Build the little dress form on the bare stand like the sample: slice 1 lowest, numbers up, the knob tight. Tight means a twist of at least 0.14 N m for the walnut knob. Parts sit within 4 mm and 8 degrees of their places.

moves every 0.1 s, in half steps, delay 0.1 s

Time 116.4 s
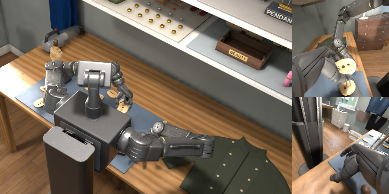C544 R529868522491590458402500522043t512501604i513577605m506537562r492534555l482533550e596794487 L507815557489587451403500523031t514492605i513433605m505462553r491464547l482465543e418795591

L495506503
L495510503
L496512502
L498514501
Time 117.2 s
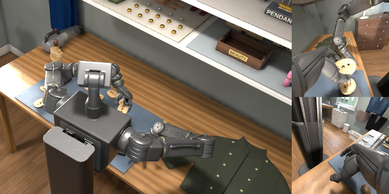C544 R529868522491590458402500522043t512501604i513577605m506537562r492534555l482533550e596794487 L507819558489587451403500522031t514492605i513433605m505462553r491464547l482465543e417797591

L499514498
hold
L499498498
hold
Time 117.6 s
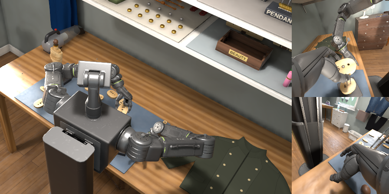C544 R529868522491590458402500522043t512501604i513577605m506537562r492534555l482533550e596794487 L507820558489587451403500522031t514492605i513433605m505462553r491464547l482465543e417798590

L499492498
hold
hold
hold
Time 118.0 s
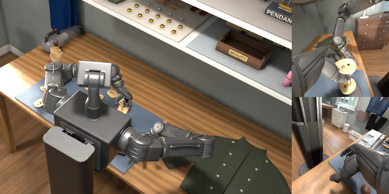C544 R529868522491590458402500522043t512501604i513577605m506537562r492534555l482533550e596794487 L507820558489587451403500522031t514492605i513433605m505462553r491464547l482465543e417797590

hold
L498498496
L499496494501500502500
L499498494
